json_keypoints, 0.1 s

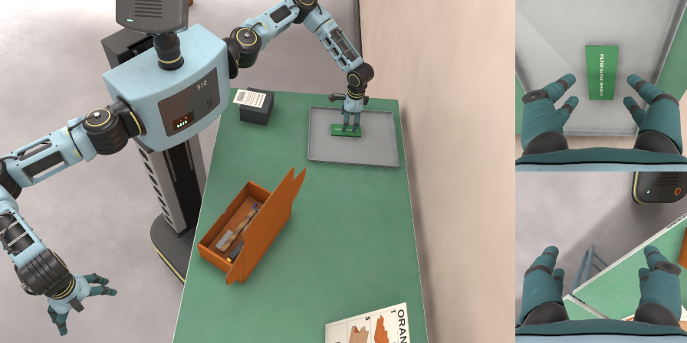R 329 -518 242, 0 0 -100, 0 100 0, 112, tips 19 -66 131, 19 66 131, -19 66 131, -19 -66 131. L 309 537 69, 0 0 -100, -67 74 0, 69, tips 19 43 131, 19 -43 131, -19 -43 131, -19 43 131. Base. Camera 826 -413 1220, -42 39 -82, 69 73 0
{"right": {"points": [329.6, -517.8, 361.9, 329.5, -583.7, 241.9, 329.4, -452.0, 241.8], "thumb": [18.9, -65.8, 131.0], "index": [18.6, 66.2, 130.8], "middle": [-18.6, 66.3, 131.0], "ring": [-18.6, -66.2, 131.1]}, "left": {"points": [308.6, 536.5, 188.7, 278.7, 569.7, 68.7, 338.6, 503.4, 68.7], "thumb": [18.7, 42.9, 130.8], "index": [18.6, -42.6, 131.3], "middle": [-18.6, -42.9, 130.9], "ring": [-18.6, 42.7, 131.0]}, "base": [0.0, 0.0, 0.000]}

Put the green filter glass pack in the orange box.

{"right": {"points": [329.6, -518.0, 361.8, 329.5, -583.9, 241.8, 329.4, -452.2, 241.8], "thumb": [18.8, -65.3, 130.8], "middle": [-18.6, 66.2, 131.1], "ring": [-18.6, -66.1, 131.2]}, "left": {"points": [307.9, 536.7, 171.6, 277.9, 570.0, 51.6, 338.0, 503.5, 51.6], "thumb": [18.7, 42.8, 130.6], "index": [18.6, -43.0, 131.3], "middle": [-18.6, -42.5, 131.3], "ring": [-18.6, 42.7, 131.3]}, "base": [0.0, -0.1, 0.000]}
